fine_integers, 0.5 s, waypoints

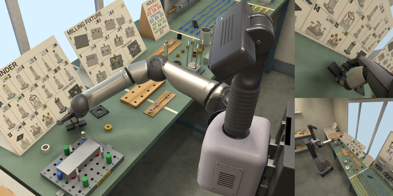R 651 -152 875, 0 0 -100, 73 -68 0, 18, tips 13 25 104, 20 56 105, 5 56 105, -8 35 47. Base. Camera 54 645 1819, 26 -72 -65, -94 -34 -1
65103,-15199,87538,-28777,-12534,-30,1820,1263,2547,10388,1980,5636,10519,473,5617,10485,-818,3530,4736,0,0,0

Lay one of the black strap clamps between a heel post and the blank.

59970,-6946,93952,-22277,-22106,1,306,1410,4684,9540,1836,4427,10118,462,4415,9985,-817,3581,4683,0,5,0
